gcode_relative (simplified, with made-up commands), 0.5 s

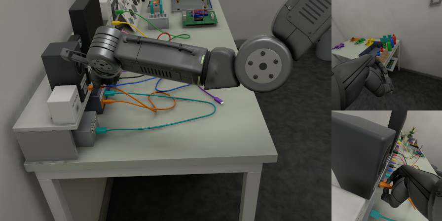R 405 -661 893, 28 -27 -92, -69 -72 1, 0, tips 14 30 90, 16 46 92, 6 38 52, -9 37 46, -19 35 43. L 420 304 1042, 4 -50 -87, -100 -9 1, 4, tips 15 -27 91, 15 -51 92, 6 -36 62, -8 -34 56, -18 -33 50. Base. Camera 690 6 1317, -49 -65 -58, -77 63 -6

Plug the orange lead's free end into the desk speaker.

T1 G91 G1 X8.5 Y-2.0 Z0.7 A-1.2 B-1.0 C-2.8 S0.0
T1 M100 (thumb) 1.2 0.1 0.5
T1 M100 (index) 0.7 -0.8 -1.0
